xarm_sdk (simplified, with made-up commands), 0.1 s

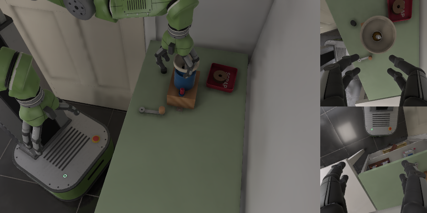R 373 -108 236, 0 0 -100, 0 100 0, 126, tips 18 -74 147, 18 74 147, -18 74 147, -18 -74 147. L 545 279 224, 0 1 -100, 100 7 0, 69, tips 18 43 146, 18 -42 146, -18 -41 146, -18 43 146. Base. Camera 824 -255 918, -29 45 -84, 85 53 0
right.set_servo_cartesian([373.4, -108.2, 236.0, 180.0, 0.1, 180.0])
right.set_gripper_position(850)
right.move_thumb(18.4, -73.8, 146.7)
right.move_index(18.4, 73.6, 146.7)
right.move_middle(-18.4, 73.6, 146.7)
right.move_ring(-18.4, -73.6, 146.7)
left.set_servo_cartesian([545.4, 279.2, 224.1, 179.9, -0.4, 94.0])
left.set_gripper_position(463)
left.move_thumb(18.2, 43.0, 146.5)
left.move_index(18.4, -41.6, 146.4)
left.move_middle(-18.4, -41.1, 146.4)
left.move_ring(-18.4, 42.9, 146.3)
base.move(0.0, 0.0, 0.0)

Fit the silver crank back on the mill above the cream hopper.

right.set_servo_cartesian([373.5, -108.6, 235.9, 179.9, 0.2, 180.0])
left.set_servo_cartesian([540.8, 230.1, 201.4, 180.1, -0.4, 107.8])
left.set_gripper_position(367)
left.move_thumb(18.2, 39.1, 146.4)
left.move_index(18.4, -29.6, 146.4)
left.move_middle(-18.4, -29.1, 146.4)
left.move_ring(-18.4, 30.3, 146.2)
